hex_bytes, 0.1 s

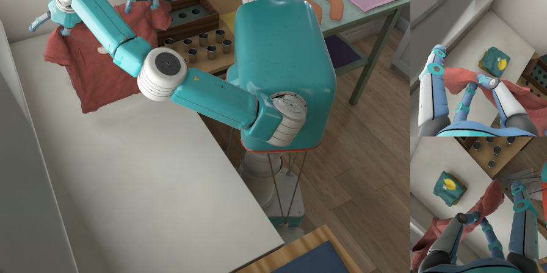R -154 632 990, -11 97 22, 44 25 -86, 0, tips 0 -5 124, 75 0 122, 0 8 124, -75 0 122. L -387 626 866, -43 82 38, -27 -51 82, 0, tips 0 5 125, 76 0 122, 0 -8 125, -76 0 122. Base. Camera 1799, 1 79 61, 100 -1 0

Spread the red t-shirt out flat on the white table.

800800800800800800FFF800800800800800800800800800800800800800800800800800800FFF800800800800800800800800800800800800806800800
